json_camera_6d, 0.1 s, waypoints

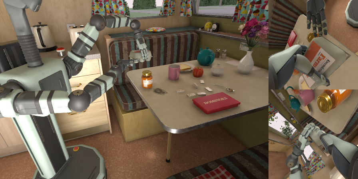R -15 -238 997, 25 -95 21, 33 28 90, 24, tips 46 87 63, 22 118 84, 4 129 85, -15 122 82. L 49 -247 1126, 8 61 78, -42 -70 59, 81, tips 14 20 99, 18 -91 102, 4 -87 106, -10 -90 103. Camera 507, -5 -88 -47
{"right": {"position": [-0.015, -0.238, 0.997], "rotation": [0.911, 0.157, -0.381, 0.328, 0.284, 0.901], "gripper": 0.024, "thumb": [0.046, 0.087, 0.063], "index": [0.022, 0.118, 0.084], "middle": [0.004, 0.129, 0.085], "ring": [-0.015, 0.122, 0.082]}, "left": {"position": [0.049, -0.247, 1.126], "rotation": [-0.906, 0.372, -0.202, -0.416, -0.695, 0.586], "gripper": 0.081, "thumb": [0.014, 0.020, 0.099], "index": [0.018, -0.091, 0.102], "middle": [0.004, -0.087, 0.106], "ring": [-0.010, -0.090, 0.103]}}

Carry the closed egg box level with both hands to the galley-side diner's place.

{"right": {"position": [-0.016, -0.239, 0.996], "rotation": [0.911, 0.158, -0.381, 0.329, 0.278, 0.903], "gripper": 0.022, "thumb": [0.046, 0.087, 0.063], "index": [0.023, 0.121, 0.081], "middle": [0.003, 0.126, 0.089], "ring": [-0.015, 0.121, 0.082]}, "left": {"position": [0.048, -0.248, 1.126], "rotation": [-0.905, 0.376, -0.201, -0.419, -0.696, 0.583], "gripper": 0.081, "thumb": [0.010, 0.009, 0.102], "index": [0.019, -0.081, 0.105], "middle": [0.003, -0.076, 0.106], "ring": [-0.009, -0.081, 0.104]}}
